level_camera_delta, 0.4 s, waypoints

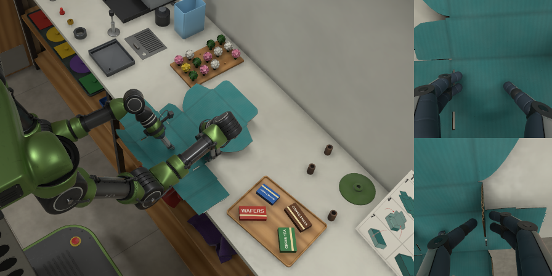R 81 1612 1082, -7 100 -6, 62 0 -78, 21, tips 0 -19 145, 12 19 146, -12 19 146. L -67 1657 1175, 33 91 25, 50 6 -86, 73, tips 0 45 145, 12 -44 147, -12 -44 147. Base. Camera 1679, 4 81 58, 100 -5 0

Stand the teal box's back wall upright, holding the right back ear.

R502507502500500500486t500508500i500492500m500492500 L498518500499501501501t500501500i500500500m500499502 B500499500
